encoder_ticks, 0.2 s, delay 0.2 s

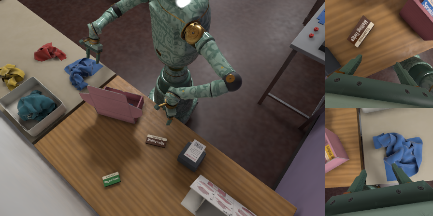R joints 46 35 -42 103 77 -102 51, 538 -192 153, 38 17 -91, 41 -91 0, 72. L joints 57 91 -80 126 85 -68 40, 337 405 119, 19 -4 -98, -34 -94 -3, 93. Torso joints 376. Base. Camera 689 953 1334, -26 -43 -86, -86 52 0
2569,2450,1566,3215,2923,884,2625,72,2694,3078,1140,3478,3019,1278,2503,93,376,0,0,2048

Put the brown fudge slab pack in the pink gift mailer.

2569,2450,1565,3214,2923,884,2625,72,2678,3102,1145,3288,3191,1372,1990,93,376,0,0,2048
